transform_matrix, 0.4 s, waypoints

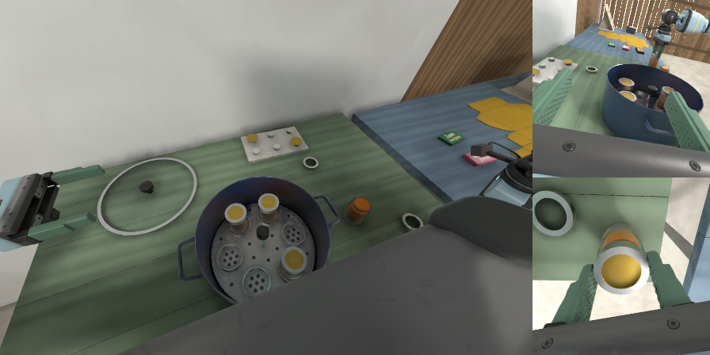R 228 -568 83, 0 0 -100, 26 -97 0, 51. L 464 198 224, 1 -100 0, -100 -1 -1, 95. Base. Camera 186 -25 499, 58 -21 -78, -34 -94 0
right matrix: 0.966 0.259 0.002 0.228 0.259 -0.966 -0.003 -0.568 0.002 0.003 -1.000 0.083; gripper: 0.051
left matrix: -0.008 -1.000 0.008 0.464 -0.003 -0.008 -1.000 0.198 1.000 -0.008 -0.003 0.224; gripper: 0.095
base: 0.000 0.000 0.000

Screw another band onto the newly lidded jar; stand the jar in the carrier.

right matrix: 0.805 -0.593 0.001 0.228 -0.593 -0.805 -0.004 -0.569 0.003 0.002 -1.000 0.079; gripper: 0.040
left matrix: -0.006 -1.000 0.007 0.465 -0.004 -0.007 -1.000 0.198 1.000 -0.006 -0.004 0.223
